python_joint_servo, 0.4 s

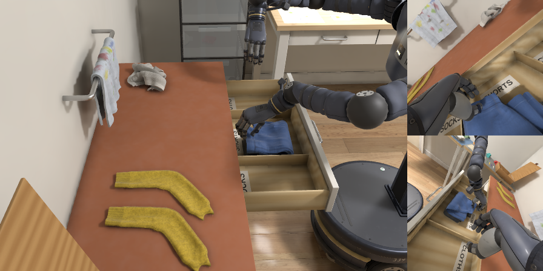R joints 77 45 -67 83 107 -78 -50, 567 -180 858, 0 0 -100, 9 100 0, 30, tips 15 24 124, 21 69 125, 4 70 125, -13 70 122, -28 71 109. L joints 83 25 -110 94 31 -62 94, 616 62 699, 16 0 -99, -99 1 -16, 20, tips 15 -31 124, 21 -67 125, 4 -66 125, -13 -63 121, -28 -65 109. Torso joints 536. Base. Camera 791 1120 1550, -1 -77 -63, -100 1 0
right.servo_j([1.351, 0.785, -1.177, 1.450, 1.874, -1.354, -0.866])
right.gripper.move(0.030)
right.move_thumb(0.015, 0.024, 0.124)
right.move_index(0.021, 0.069, 0.125)
right.move_middle(0.004, 0.070, 0.125)
right.move_ring(-0.013, 0.070, 0.122)
right.move_little(-0.028, 0.071, 0.109)
left.servo_j([1.456, 0.428, -1.920, 1.639, 0.544, -1.075, 1.648])
left.gripper.move(0.020)
left.move_thumb(0.015, -0.031, 0.124)
left.move_index(0.021, -0.067, 0.125)
left.move_middle(0.004, -0.066, 0.125)
left.move_ring(-0.013, -0.063, 0.121)
left.move_little(-0.028, -0.065, 0.109)
torso.move(0.536)
base.move(0.000, 0.000, 0.000)

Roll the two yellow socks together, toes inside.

right.servo_j([1.349, 0.785, -1.178, 1.451, 1.873, -1.351, -0.867])
right.move_ring(-0.013, 0.070, 0.121)
left.servo_j([1.457, 0.430, -1.937, 1.657, 0.478, -1.085, 1.697])
left.gripper.move(0.025)
left.move_thumb(0.015, -0.026, 0.124)
left.move_middle(0.004, -0.067, 0.125)
left.move_ring(-0.013, -0.068, 0.121)
left.move_little(-0.028, -0.070, 0.109)
torso.move(0.538)
